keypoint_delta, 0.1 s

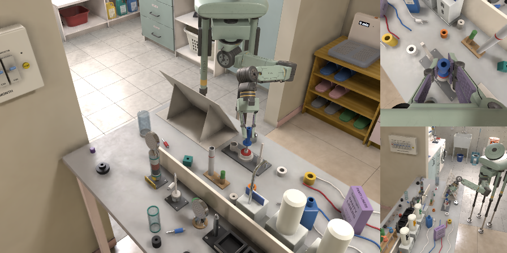R 234 917 1065, 1 76 -65, -100 0 -2, 19. Base. Camera 1944, -1 64 77, 100 1 0

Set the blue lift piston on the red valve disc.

R501511500494500500504500500 B500500500
